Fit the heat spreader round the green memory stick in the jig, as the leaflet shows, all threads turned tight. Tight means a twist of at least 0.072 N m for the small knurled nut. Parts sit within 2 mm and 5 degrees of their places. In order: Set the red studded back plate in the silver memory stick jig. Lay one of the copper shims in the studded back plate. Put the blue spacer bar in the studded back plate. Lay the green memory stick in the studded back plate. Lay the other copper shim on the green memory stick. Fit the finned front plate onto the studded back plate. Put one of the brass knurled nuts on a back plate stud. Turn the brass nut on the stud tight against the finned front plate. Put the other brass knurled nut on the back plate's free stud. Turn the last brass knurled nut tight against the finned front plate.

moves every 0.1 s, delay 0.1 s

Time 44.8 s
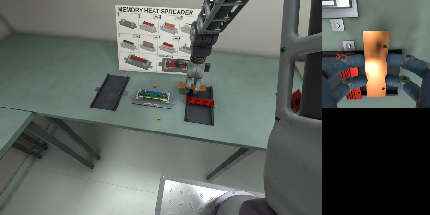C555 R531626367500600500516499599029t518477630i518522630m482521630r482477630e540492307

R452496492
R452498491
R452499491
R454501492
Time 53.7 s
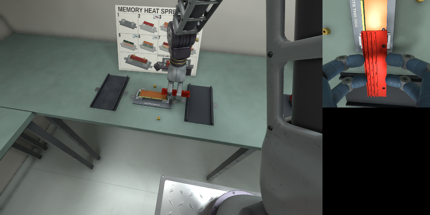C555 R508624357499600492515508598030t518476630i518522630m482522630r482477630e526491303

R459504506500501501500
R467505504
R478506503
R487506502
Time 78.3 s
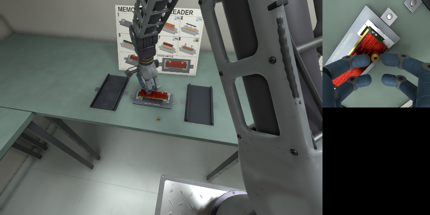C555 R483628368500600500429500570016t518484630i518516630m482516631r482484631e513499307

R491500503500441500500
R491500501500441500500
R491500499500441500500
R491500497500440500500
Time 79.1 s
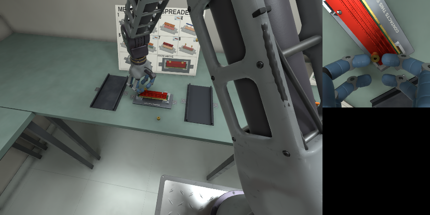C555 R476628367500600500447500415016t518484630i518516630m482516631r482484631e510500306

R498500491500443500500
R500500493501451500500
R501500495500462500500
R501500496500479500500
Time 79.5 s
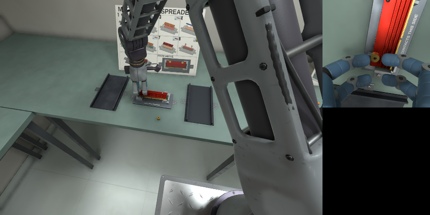C555 R476628363500600500515500401016t518484630i518516630m482516631r482484631e509499305

R500500499500493500500
hold
hold
Rt500502500i500499500m500498500r500502500
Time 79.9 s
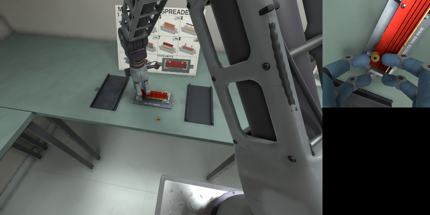C555 R476628363500600500534500406016t518484630i518516630m482516631r482484631e509499304

Rt500505500i500495500m500495500r500505500
hold
Rt500504500i500495500m500495500r500505500
Rt500498500i500495500m500495500r500505500
Rt500498500i500495500m500495500r500505500
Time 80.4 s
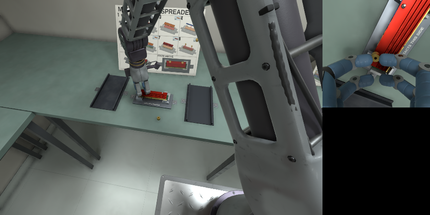C555 R476628363500600500534500406008t518488631i518512630m482511631r482489631e509499304

Ri500501500m500495500r500505500
Rt500501499i500499499m500499499r500501499
Rt500504498i500496497m500497497r500503497
Rt500507497i500491496m500493495r500507495
Ri500490495m500492495r500508495
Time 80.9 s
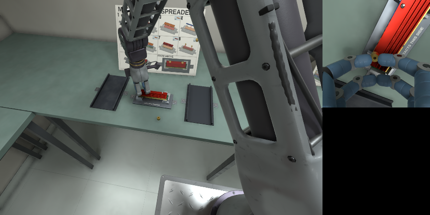C555 R476628363500600500534500406007t518487631i518510631m482506629r482494629e509499304

hold
R500501500
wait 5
R500501500500501500500
R499501501500509500500
R499501503500519500500
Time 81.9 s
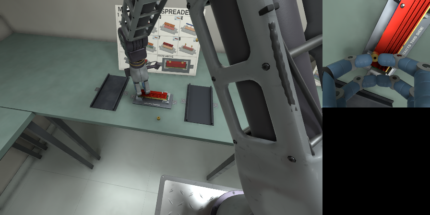C555 R476628363500600500532500405007t518487631i518510631m482506629r482494629e509499304

R499501505500532500500
R500501507500543500500
R501501508500552501500
R503501508500557501500
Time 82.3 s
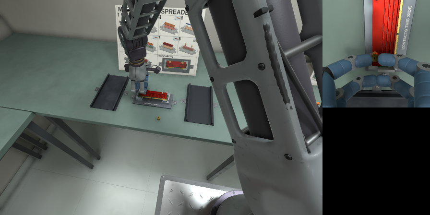C555 R476628366500600500469500405007t518487631i518510631m482506629r482494629e509500306

R505501508500559500500
R506501506499559500500
R508501505500559500500
R509501503500559500500
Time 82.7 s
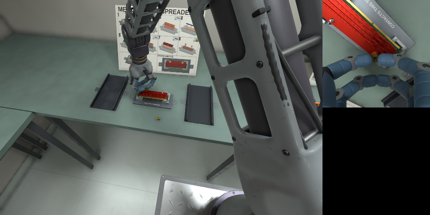C555 R478628368500600500411500454007t518487631i518510631m482506629r482494629e510501307

R509501501500559500500
R509501499500559500500
R509501497500559500500
R508501495500559500500
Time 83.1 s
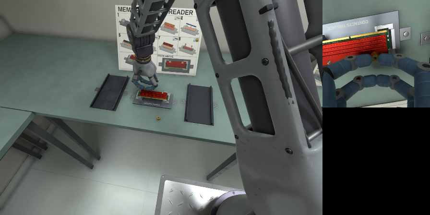C555 R482628368500600500414500550007t518487631i518510631m482506629r482494629e513500307

R506501494500559500500
R505501492500559500500
R503501491499559500500
R501501491499559499500
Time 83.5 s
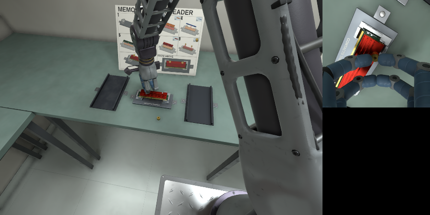C555 R484628366499600500474499596007t518487631i518510631m482506629r482494629e514498306

R499501491500559499500
R497501491500559500500
R495501492500559500500
R493501493500559499500
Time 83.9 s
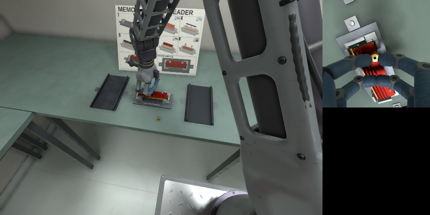C555 R484628362499600500559500581007t518487631i518510631m482506629r482494629e514497305

R492501495500559499500
R491501496500559500500
R490501499500559500500
R490501501500559500500
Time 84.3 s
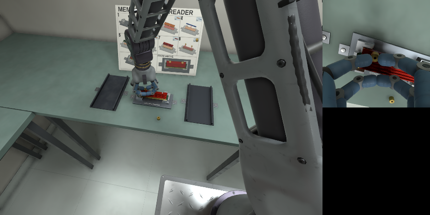C555 R480628360500600500600500494007t518487631i518510631m482506629r482494629e511496303

R491501502500554500500
R493501503499547500500
R495501503499536500500
R497501503500525500500
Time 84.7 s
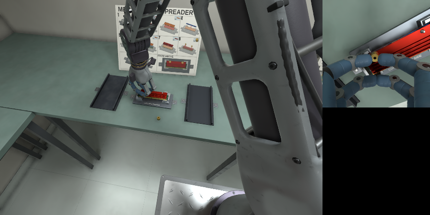C555 R478628361500600500576500435007t518487631i518510631m482506629r482494629e510497304

R498501501500513500500
hold
hold
R500501500500497500500t500505497i500492496m500495497r500505497
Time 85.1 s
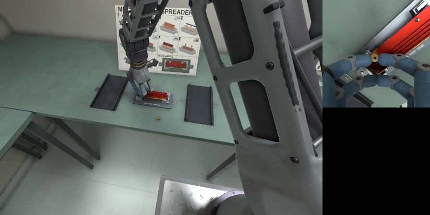C555 R477628361500600500564500423007t518487631i518510631m482506629r482494629e510498304

R501501499500492500500t500502499i500497499m500498499r500502499
R502501498500481500500t500499500i500501500m500501500r500499500
R504501497500469500500
R506500497500455501500t500498500m500501500r500499500
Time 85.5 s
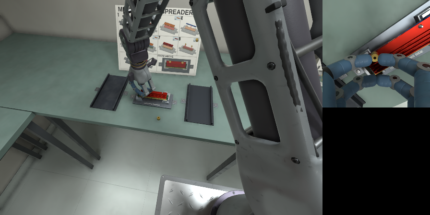C555 R478628361500600500578500437008t518487631i518510631m482507629r482493630e510498304

R508499498500445501500i500502500m500501500r500499500
R509500499500441500500t500497500i500504500m500503500r500497500
R509500501500441500500t500497500i500505500m500507500r500493500
R508500504500441500500t500499500m500507501r500493501
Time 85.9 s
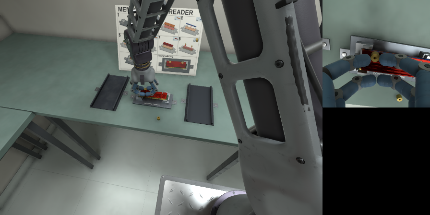C555 R481628360500600500599500514013t518484631i518513631m482509629r482491630e512496303

R508500505500440500500m500506501r500494501
R506500506500440500500
R505500508500441501500
R503500509500441501500
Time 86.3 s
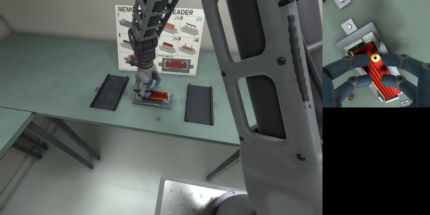C555 R484628362500600500551500586017t518484631i518516631m482515630r482485630e513497304

R501500509500441500500
R499500508501440500500
R497500509501440500500
R495500508500441500500
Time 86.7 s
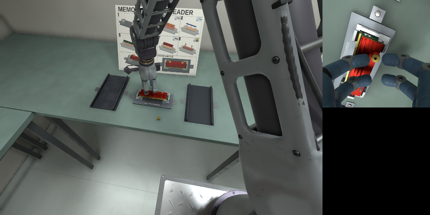C555 R484628366500600500465500594017t518484631i518516631m482516630r482485630e514498306

R494501506500441500500
R493500504500441500500
R491500503500441500500
R491500502500441500500
